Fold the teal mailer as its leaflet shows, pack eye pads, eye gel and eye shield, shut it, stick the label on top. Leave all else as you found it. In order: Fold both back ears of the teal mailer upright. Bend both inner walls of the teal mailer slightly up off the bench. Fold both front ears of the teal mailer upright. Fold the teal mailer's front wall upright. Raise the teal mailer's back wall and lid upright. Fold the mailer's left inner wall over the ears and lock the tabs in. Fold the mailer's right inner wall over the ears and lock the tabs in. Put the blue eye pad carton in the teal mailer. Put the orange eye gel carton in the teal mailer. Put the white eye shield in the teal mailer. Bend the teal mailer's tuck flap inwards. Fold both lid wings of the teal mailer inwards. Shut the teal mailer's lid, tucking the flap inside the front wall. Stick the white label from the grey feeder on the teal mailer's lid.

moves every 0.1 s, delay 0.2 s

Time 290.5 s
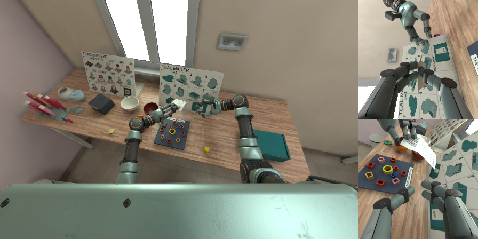C557 R528647361421556526510469595013t500484645i512515646m488514647e572623267 L494638357581510557492599494000t500506645i512493646m488494646e446630243 E500557

B473429510
B472429510
B472429510
B472429510
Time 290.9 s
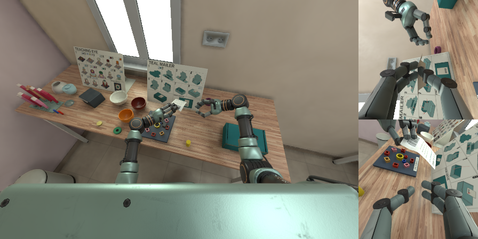C557 R528647361421556526510469595013t500484645i512515646m488514647e571623267 L494638357581510557492599494000t500506645i512493646m488494646e446630243 E500557

B473429509
B473430509
B474432509
B474434509
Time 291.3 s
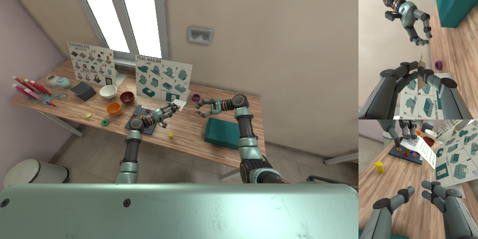C557 R528647361421556526510469595013t500484645i512515646m488514647e572623267 L494638357581510557492599494000t500506645i512493646m488494646e446630244 E500557

B475434509
B476437509
B477439508
B477440508
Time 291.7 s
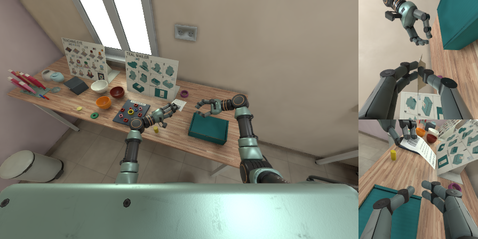C557 R528647361421556526510469595013t500484645i512515646m488514647e571623267 L494638357581510557492599494000t500506645i512493646m488494646e445630244 E500557

B478445508
B479448507
Lt500489495i500511495m500508497 B481451507
B483455506
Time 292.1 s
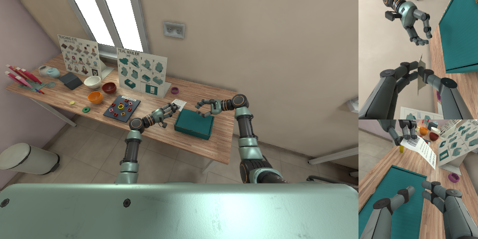C557 R528647361421556526510469595013t500484645i512515646m488514647e571623267 L494638357581510557492599494000t500506645i512493646m488494646e445630244 E500557

B484458506
B485463505
B487467505
B489472504
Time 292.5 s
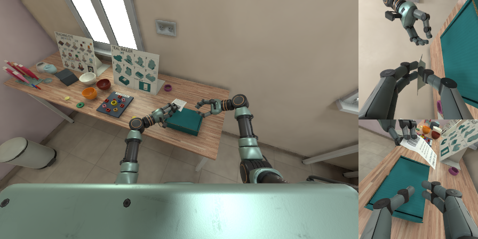C557 R528647361421556526510469595013t500484645i512515646m488514647e571623267 L494638357581510557492599494000t500506645i512493646m488494647e445630244 E500557

B491476503
B492481502
B494486502
B496490502
